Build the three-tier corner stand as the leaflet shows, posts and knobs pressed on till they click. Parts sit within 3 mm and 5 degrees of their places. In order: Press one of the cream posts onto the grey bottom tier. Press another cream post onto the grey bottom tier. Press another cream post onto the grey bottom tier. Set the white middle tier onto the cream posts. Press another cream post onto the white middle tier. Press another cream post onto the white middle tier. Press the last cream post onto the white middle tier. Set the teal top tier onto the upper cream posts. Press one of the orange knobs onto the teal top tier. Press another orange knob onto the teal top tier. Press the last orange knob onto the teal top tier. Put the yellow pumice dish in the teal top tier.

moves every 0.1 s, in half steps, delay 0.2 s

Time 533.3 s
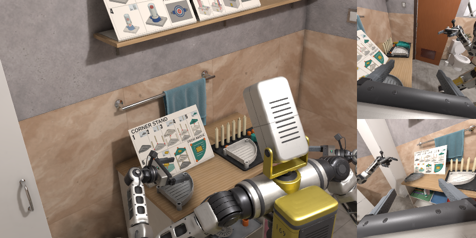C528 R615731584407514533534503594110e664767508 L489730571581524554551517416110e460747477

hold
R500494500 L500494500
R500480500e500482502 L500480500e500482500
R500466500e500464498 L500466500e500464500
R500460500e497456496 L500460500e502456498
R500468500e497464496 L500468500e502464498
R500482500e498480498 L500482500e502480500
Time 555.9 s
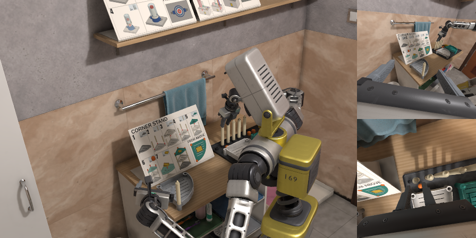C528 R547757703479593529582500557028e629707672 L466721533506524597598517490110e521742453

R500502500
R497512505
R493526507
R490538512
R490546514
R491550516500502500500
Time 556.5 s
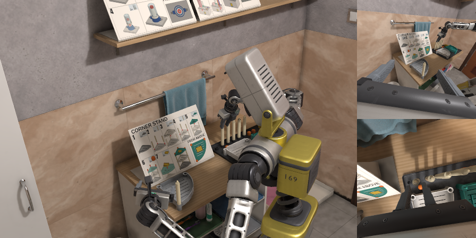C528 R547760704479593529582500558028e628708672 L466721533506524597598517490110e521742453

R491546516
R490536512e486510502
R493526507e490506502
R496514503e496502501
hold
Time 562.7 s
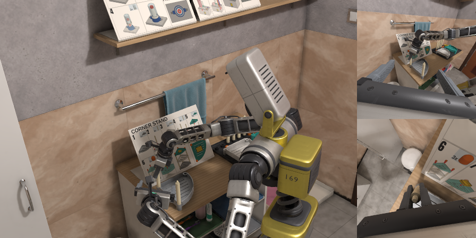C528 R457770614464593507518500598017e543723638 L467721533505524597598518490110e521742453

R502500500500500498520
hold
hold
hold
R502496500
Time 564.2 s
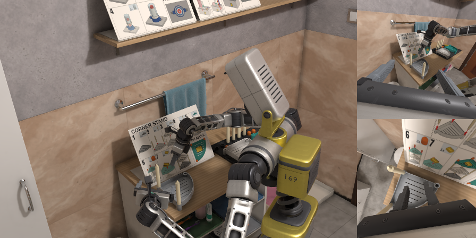C528 R481757624466593513535500594037e558721656 L466721533506524597598517490110e521742453

R576490582500516498500
R573490580500516498500
R573490580500516498500
R573490578500516498497
R573490578500516498500
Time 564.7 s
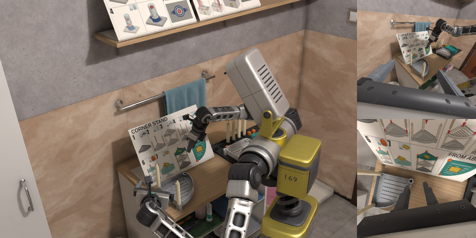C528 R501754645469594517549501587034e580720669 L466721533506524597598517490110e521742453

R573490580500516500500
R573492580500516500500
R573490580500516498500
R573490578500516498500
R573490578500516498500
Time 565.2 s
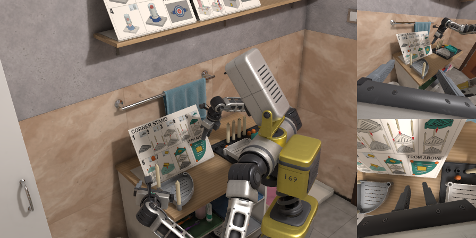C528 R521752667472594521561501579031e604715675 L466721533506524597598517490110e521742453

R575490580500516500500
R573490580500516500497
R573494580500516498500
R569502579500516498500
R560520577500516500500
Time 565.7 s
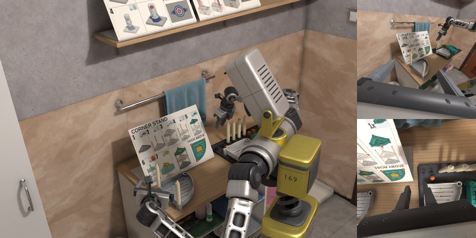C528 R541749689476594524572501569028e625707673 L466721533506524597598517490110e521742453

R549536570500516500500
R530540552500512498500
R516532532502508498500
R506518513502504500500
R503506504
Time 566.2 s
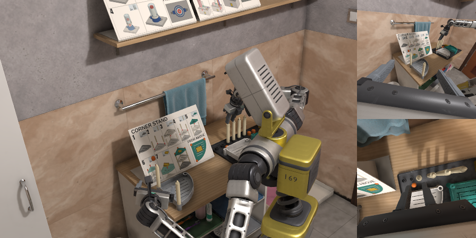C528 R555755707480595526581500559028e634703670 L466721533506524597598517490110e521742453

hold
hold
R497512505
R493526507
R492540512
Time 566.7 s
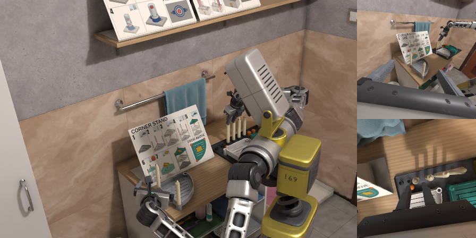C528 R556757709481594527582500557028e634703670 L466721533506524597598517490110e521742453

R490546512
R490550514
R488548514
R492538512
R495526507
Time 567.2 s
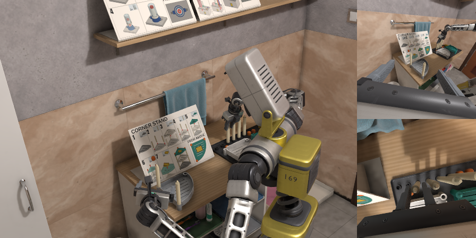C528 R553769713481594527582500557028e631707671 L466721533506524597598517490110e521742453

R499514504
R498504500
hold
R500500500500500500472
R500500500
hold
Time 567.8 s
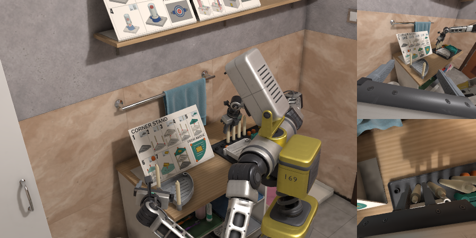C528 R552774714481594527582500557028e628710672 L466721533506524597598517490110e521742453

hold
hold
hold
R500480500
R498458498
R492438489500492500500
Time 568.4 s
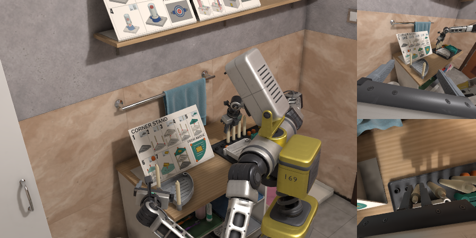C528 R552773714481594527582500557017e628710672 L466721533506524597598517490110e521742453

R484428478500486500500
R468438457500484500500
R452456435500482500500e479496508
R441476421500482500500
R438486416500484500500
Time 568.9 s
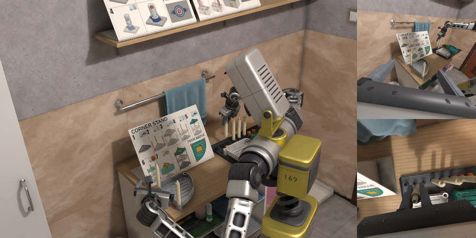C528 R547758707478594525576500565017e629707672 L466721533506524597598517490110e521742453

R436492414498484500500
R436492414498484500500
R436496414500482500500
R438500414500482500500
R438504414500484500500
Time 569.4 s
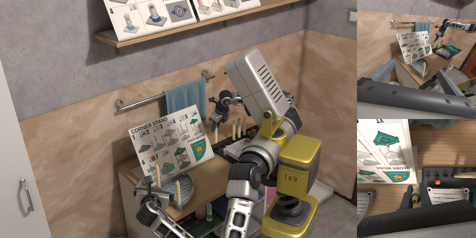C528 R530754684475594521565500576017e617711675 L466721533506524597598517490110e521742453

R436506414500484500500
R436508414500484500500
R438512414500484500500
R438516414498484500500
R438516416498484500500
